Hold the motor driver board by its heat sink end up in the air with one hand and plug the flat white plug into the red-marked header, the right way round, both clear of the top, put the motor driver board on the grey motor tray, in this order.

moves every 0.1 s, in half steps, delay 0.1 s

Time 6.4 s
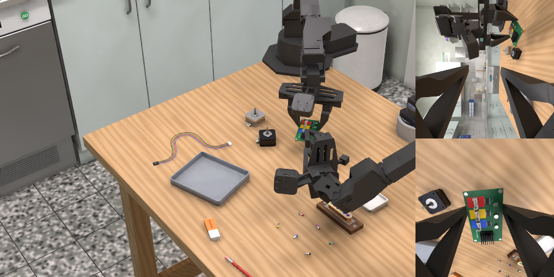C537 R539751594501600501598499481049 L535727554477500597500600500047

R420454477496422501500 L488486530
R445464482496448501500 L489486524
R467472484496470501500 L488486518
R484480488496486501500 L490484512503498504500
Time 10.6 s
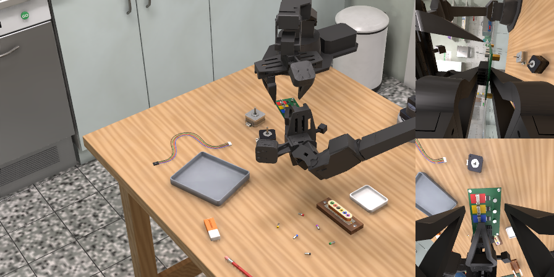C537 R529725587502600501597498525054 L528726580478495597505600506011

R408500523490400499492
R403516530488390500500 L496470499501500510500
R404524536488386500493 L496470499500498516500
R407522542486384500500 L496470499496498531500
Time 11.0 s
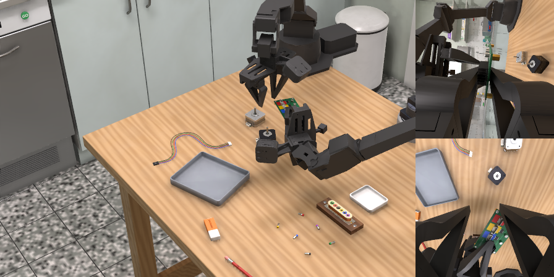C537 R515731591504600501565496576039 L528726580478495597505600506011

R410520545486386500493 L496470499493496548500
R414524547486392502500 L495470497489496566500
R421532544488404502500 L497470496485494581500
R442556533492428501500 L497470496485494589500
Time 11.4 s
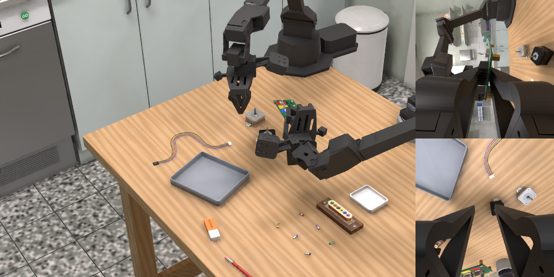C537 R499741599506600501496499600029 L528726580478495597473596499011

R463580522494452499496 L497470496483494591500
R483594509498476498500 L498472498483494589500
R492594501 L498472498483494589500
R497570496 L498472498483494589500
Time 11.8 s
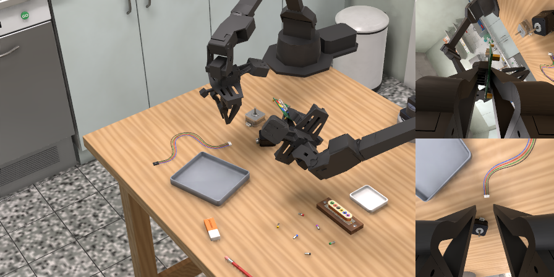C537 R494753602506600501475501597025 L528726580478495597434574489011

R497544496 L498472498483494589500
L497472496484494587500
R500506498 L497472496486494583500
L498472498489496566500
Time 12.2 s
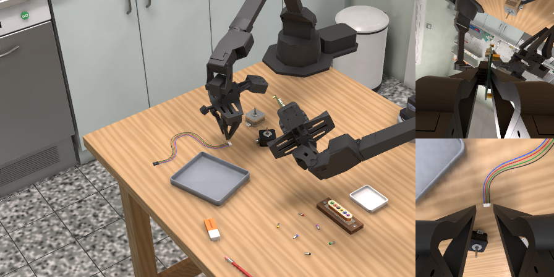C537 R494762602506600501475501597025 L528726580478495597407532480011

L498472498493496550500
hold
L498472498500498516500
hold
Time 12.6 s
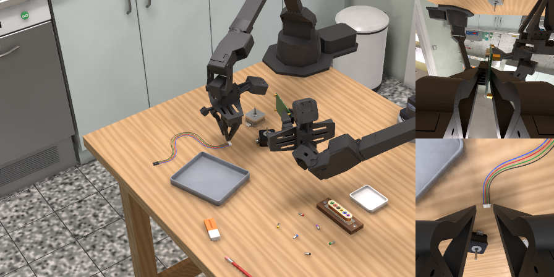C537 R494762602506600501475500597025 L528725580478495597403507478011

hold
R500504498
R500514502498500498500
R501524504497500496500
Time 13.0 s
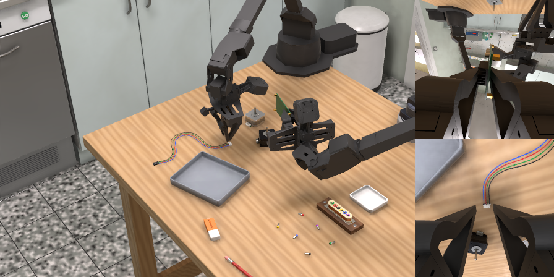C537 R494763602507600501475501597025 L528725580478495597403506478011

R501528504497502496500
R499524504
R498516502
hold
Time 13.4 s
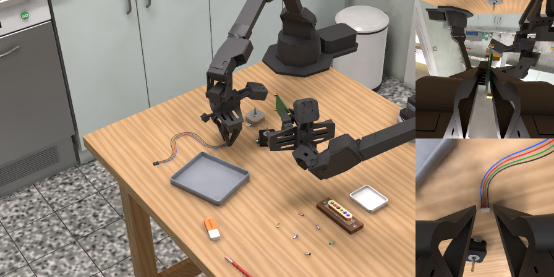C537 R495768603508600501475501597025 L528725580478495597403506478011

hold
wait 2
R493490497496498503500
R491484495495498505500
hold
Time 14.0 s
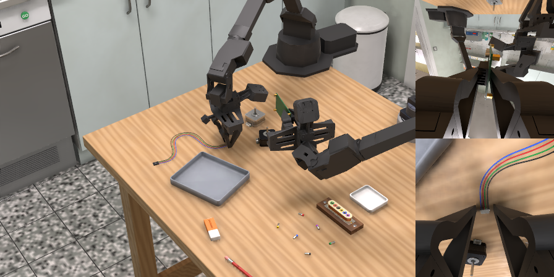C537 R495769603508600501474501597025 L528725580478495597403506478011

R491482495
hold
hold
R491482495495502505500
R489480494
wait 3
R489480494495504505500
R489480494495504507500
hold
hold
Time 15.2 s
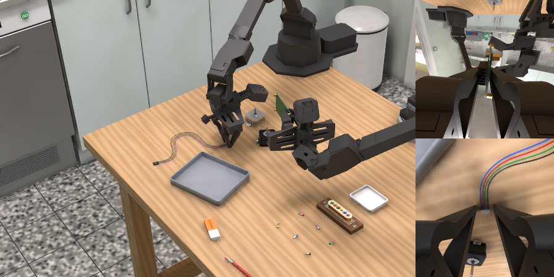C537 R495769603507600501475501597025 L528725580478495597403506478011

hold
R489480495495502505475
hold
hold
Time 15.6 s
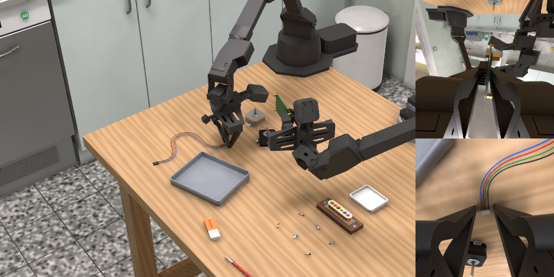C537 R494769603507600501475501597016 L528725580478495597403506478011

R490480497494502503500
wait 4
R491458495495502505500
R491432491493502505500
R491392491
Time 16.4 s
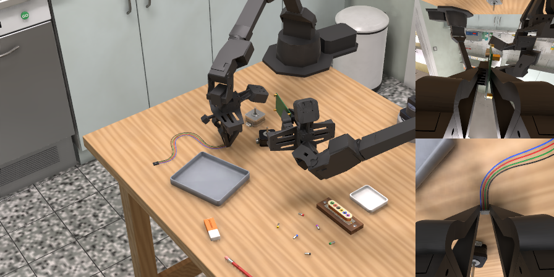C537 R494768603507600501475501597013 L528725580478495597403506478011

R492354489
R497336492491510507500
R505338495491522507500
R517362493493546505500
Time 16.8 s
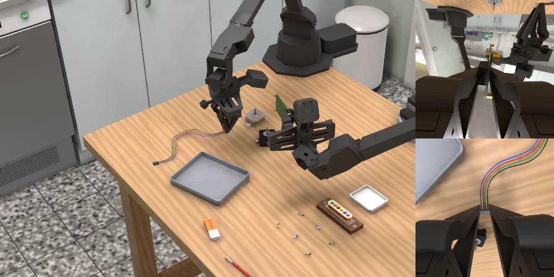C537 R494752603506600501479501598013 L528725580478495597403506478011

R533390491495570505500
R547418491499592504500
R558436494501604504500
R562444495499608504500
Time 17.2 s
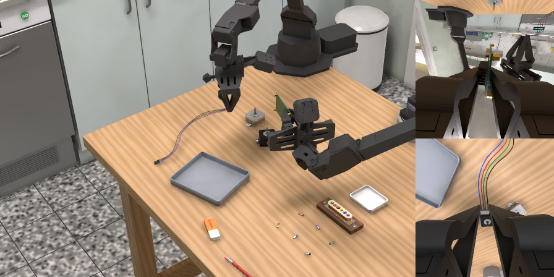C537 R500740603505600501531498595013 L528725580478495597403506478011

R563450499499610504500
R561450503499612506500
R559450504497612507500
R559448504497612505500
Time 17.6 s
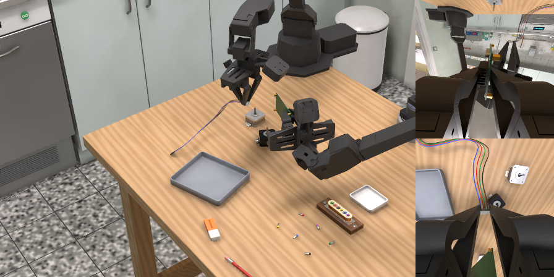C537 R510736603503600501584497555013 L528725580478495597403506478011

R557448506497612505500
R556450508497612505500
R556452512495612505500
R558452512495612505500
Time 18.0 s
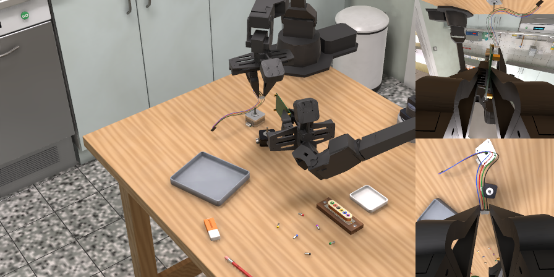C537 R518732603502600501600499498013 L528725580478495597403506478011

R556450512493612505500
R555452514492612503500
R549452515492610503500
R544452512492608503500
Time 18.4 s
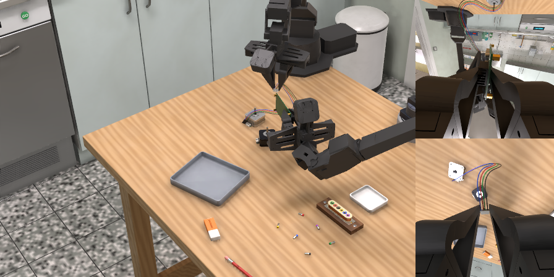C537 R527728605500600500576500435013 L528725580478495597403506478011

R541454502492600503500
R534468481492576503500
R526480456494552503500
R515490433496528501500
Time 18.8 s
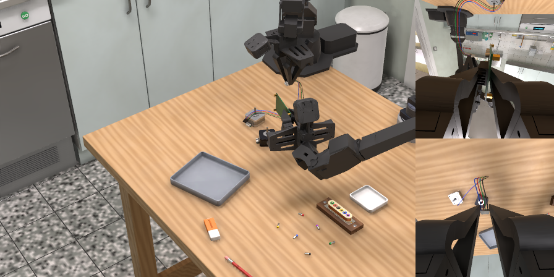C537 R534725604498600499530500405013 L528725580478495597403506478011

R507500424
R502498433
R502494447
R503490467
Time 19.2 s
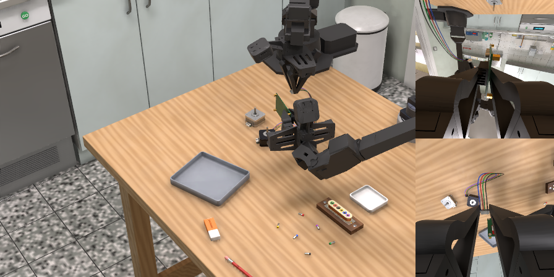C537 R535727594498600500522501402013 L528725580478495597403506478011

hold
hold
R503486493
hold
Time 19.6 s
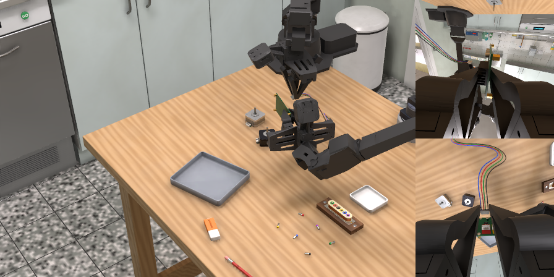C537 R535727592498600500522501402013 L528725580478495597403506478011

hold
hold
hold
hold
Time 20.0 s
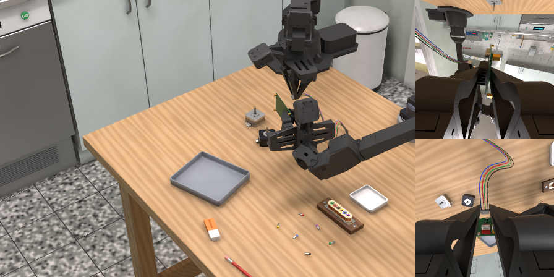C537 R535727591498600500522501402013 L528725580478495597403506478011

hold
hold
hold
hold
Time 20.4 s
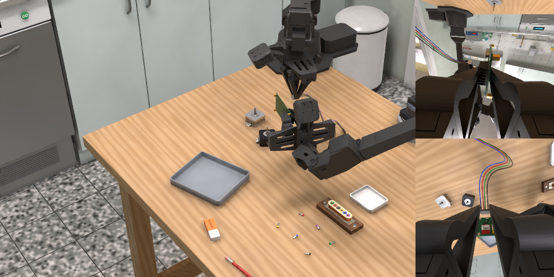C537 R535727591498600500522501402013 L528725580478495597403506478011

R501484494494500501500
R497480494493500505500
R489474494489500510500
R481476493486502516500
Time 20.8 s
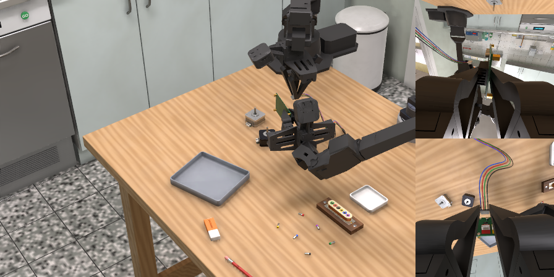C537 R534727591497600500522501402013 L528725580478495597403506478011

R473478492485502520500
R473476492485500520500
R479472493484500518500
R487470496
